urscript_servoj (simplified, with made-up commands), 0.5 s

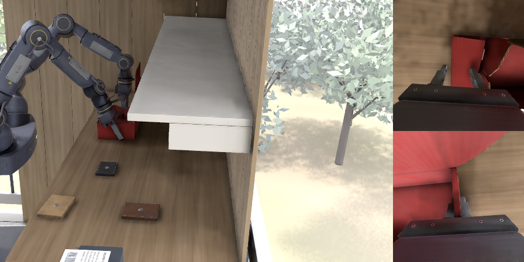R joints -39 44 -23 102 -41 23 63, 541 -72 20, 46 -6 -89, -12 -99 0, 9. L joints 4 43 6 78 -22 63 4, 555 219 30, -2 -8 -100, -14 -99 8, 56. Torso joints 466. Base. Camera 583 -1994 836, 13 92 -38, 99 -12 5
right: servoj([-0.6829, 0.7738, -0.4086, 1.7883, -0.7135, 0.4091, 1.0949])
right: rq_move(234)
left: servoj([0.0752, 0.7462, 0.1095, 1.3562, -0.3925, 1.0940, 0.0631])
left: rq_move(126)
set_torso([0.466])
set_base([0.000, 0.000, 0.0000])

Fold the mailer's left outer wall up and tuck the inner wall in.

right: servoj([-0.7324, 0.8130, -0.4770, 1.8046, -0.7482, 0.3453, 1.1692])
right: rq_move(239)
left: servoj([0.0874, 0.7727, 0.1116, 1.3645, -0.3813, 1.0621, 0.0623])
set_torso([0.465])
set_base([0.000, 0.000, -0.0001])
